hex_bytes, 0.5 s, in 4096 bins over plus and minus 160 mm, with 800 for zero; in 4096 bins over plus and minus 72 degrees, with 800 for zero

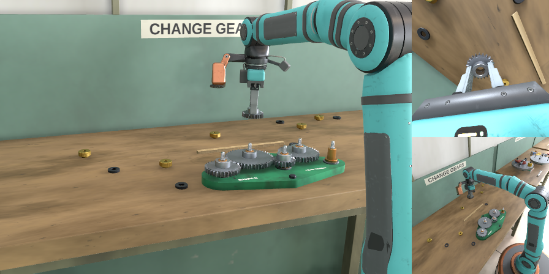R 149 330 1334, 0 100 1, -7 1 -100, 33. Base. Camera 408, 1 30 95, 100 -2 0

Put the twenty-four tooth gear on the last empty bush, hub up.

C51D7873A8037FDA65FF6800800800
